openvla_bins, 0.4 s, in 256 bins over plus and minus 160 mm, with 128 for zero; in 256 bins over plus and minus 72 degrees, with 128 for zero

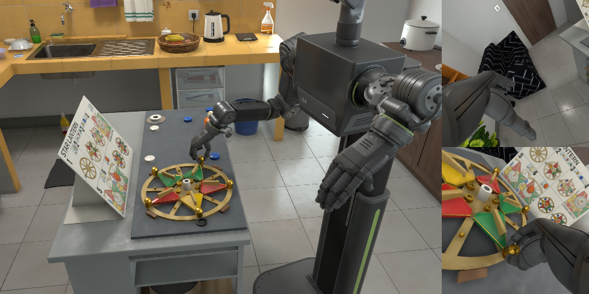R -76 45 1416, 0 85 53, -96 15 -24, 14, tips 12 25 104, 21 49 105, 5 53 105, -9 36 47, -18 35 43. L 216 79 641, 1 85 52, 93 -19 31, 81, tips 13 10 103, 18 -89 104, 3 -90 105, -11 -90 102, -24 -88 86. Base. Camera 830, 0 -85 -52

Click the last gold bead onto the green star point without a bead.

128 129 129 128 128 128 0 128 128 128 128 128 128 128 128 128 128 128 128 128 128 128 128 128 128 128 128 128 255 128 128 128 128 128 128 128 128 128 128 128 128 128 128 128 128 128 128
